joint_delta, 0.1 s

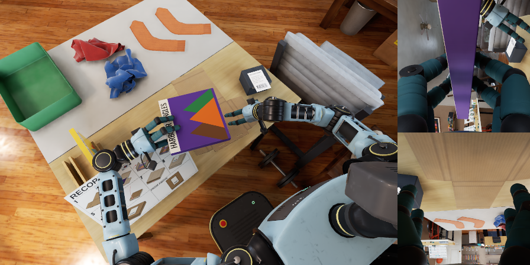R joints 41 33 -50 124 29 -104 -29, 480 -117 969, 50 -2 -86, 4 100 0, 112, tips 19 -66 131, 19 66 131, -19 66 131, -19 -66 131. L joints 51 62 -47 87 164 -73 -84, 492 182 1162, -2 -100 5, -2 -5 -100, 13, tips 19 14 130, 19 -15 131, -19 -15 131, -19 14 130. Torso joints 721. Base. Camera 210 275 1789, 33 -21 -92, -53 -85 1

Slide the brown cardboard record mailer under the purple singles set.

R496415457403507496516500t500500500i500500500m500500500r500500500 L498500501500503500499487t500473486i500543468m500542468r500460471 B500500500
